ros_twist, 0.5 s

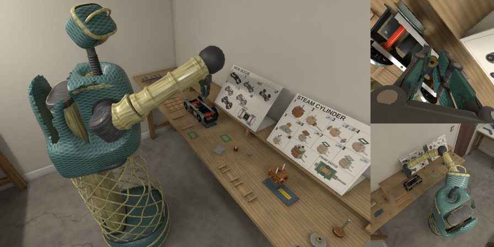R 686 235 181, 6 3 -100, 70 -71 2, 16. Base. Camera 226 -985 883, 19 78 -60, 96 -26 -4

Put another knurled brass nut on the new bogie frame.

twist: {linear: {x: -0.011, y: 0.035, z: -0.102}, angular: {x: -0.07, y: 0.09, z: 0.23}}
gripper: {position: 0.000}
cmd_vel: {linear: {x: 0.000, y: 0.000}, angular: {z: 0.000}}
